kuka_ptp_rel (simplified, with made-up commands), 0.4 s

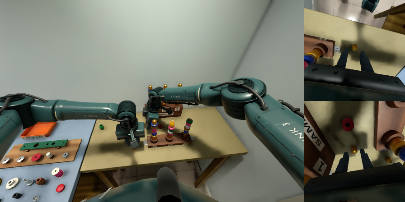R joints 88 -4 -121 57 -64 55 130, 507 71 813, -5 21 -98, -98 -22 0, 33. L joints 74 39 -96 113 -108 81 -91, 380 124 833, 0 0 -100, -21 98 0, 33. Torso joints 393. Base. Camera 113 9 1329, 75 8 -65, 11 -99 0

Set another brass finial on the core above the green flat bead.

R: PTP_REL {A1 -1.92, A2 -0.72, A3 -0.47, A4 -1.96, A5 -0.31, A6 -0.74, A7 -0.43}
R: GRIP(0.3)
